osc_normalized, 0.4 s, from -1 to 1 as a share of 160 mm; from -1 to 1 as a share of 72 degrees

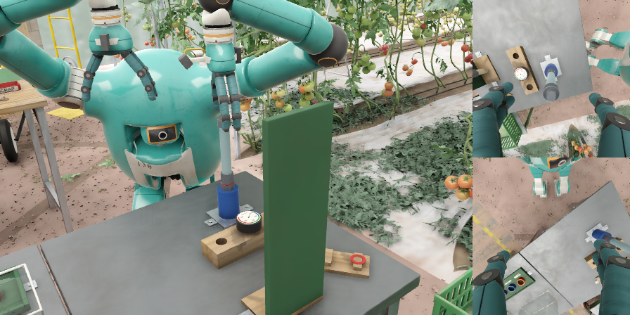R 372 -15 291, 0 0 -100, 0 100 0, 126, tips 0 -75 146, 12 74 147, -12 74 147. L 426 215 256, 0 0 -100, -97 -26 0, 118, tips 0 69 146, 12 -67 147, -12 -66 147. Base. Camera 1272 258 542, -91 -2 -42, -1 100 -4

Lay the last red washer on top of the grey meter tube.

[0.000, 0.000, 0.000, 0.000, 0.000, 0.000, -1.00, 0.000, 0.000, 0.000, 0.000, 0.000, 0.000, 0.000, 0.000, 0.000, 0.092, 0.409, 0.065, 0.000, 0.001, 0.141, -0.42, 0.000, -0.043, 0.000, 0.000, 0.080, 0.000, 0.000, 0.083, 0.002, 0.000, 0.000, 0.000]
